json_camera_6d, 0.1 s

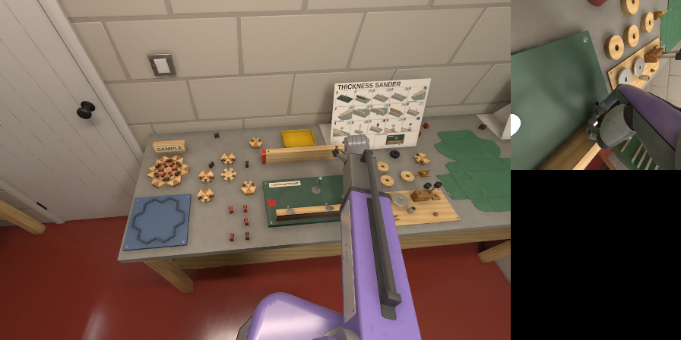R 348 120 892, -39 90 21, 85 26 46, 0, tips 15 35 121, 16 62 122, 7 34 83, -8 31 75, -17 31 67. Base. Camera 829, 0 -60 -80
{"arm": {"position": [0.348, 0.120, 0.892], "rotation": [-0.356, -0.360, 0.863, 0.851, 0.257, 0.458], "gripper": 0.000, "thumb": [0.015, 0.035, 0.121], "index": [0.016, 0.062, 0.122], "middle": [0.007, 0.034, 0.083], "ring": [-0.008, 0.031, 0.075], "little": [-0.017, 0.031, 0.067]}, "base": [0.000, 0.000, 0.000]}

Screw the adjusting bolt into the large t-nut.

{"arm": {"position": [0.346, 0.121, 0.893], "rotation": [-0.154, -0.369, 0.917, 0.984, 0.021, 0.174], "gripper": 0.000, "thumb": [0.017, 0.047, 0.117], "index": [0.017, 0.052, 0.120], "middle": [0.007, 0.032, 0.079], "ring": [-0.008, 0.030, 0.071], "little": [-0.016, 0.030, 0.063]}, "base": [0.000, 0.000, 0.000]}
